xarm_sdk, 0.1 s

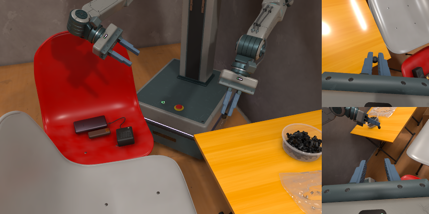R 531 26 207, -16 87 -46, 92 -4 -40, 40. L 523 370 106, 60 -3 -80, 26 -94 23, 11. Camera 1276 560 716, -68 -39 -62, -49 87 0
right.set_servo_cartesian([530.7, 26.0, 207.2, -139.4, -52.5, 53.4])
right.set_gripper_position(309)
left.set_servo_cartesian([522.9, 369.7, 106.0, 163.9, -33.5, 24.8])
left.set_gripper_position(84)

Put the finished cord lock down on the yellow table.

right.set_servo_cartesian([530.7, 25.9, 207.2, -139.5, -52.6, 53.4])
left.set_servo_cartesian([519.6, 428.1, 77.8, 174.3, -39.4, 19.3])
left.set_gripper_position(0)
